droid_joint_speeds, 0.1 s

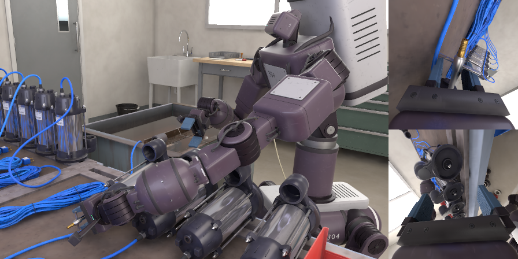R joints 26 33 -23 134 -145 61 91, 531 -77 170, 52 65 -55, -37 -40 -84, 94. L joints 75 39 -56 27 -29 42 1, 896 285 53, 59 -66 -47, 41 -26 88, 41. Torso joints 142. Camera 768 1205 573, -19 -94 -28, -98 18 3

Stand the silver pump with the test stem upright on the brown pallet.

[0.00, -0.01, -0.01, 0.01, -0.01, 0.01, 0.01, 0.00, -0.01, 0.01, 0.00, 0.02, 0.00, -0.01, 0.00, 0.57, 0.000]
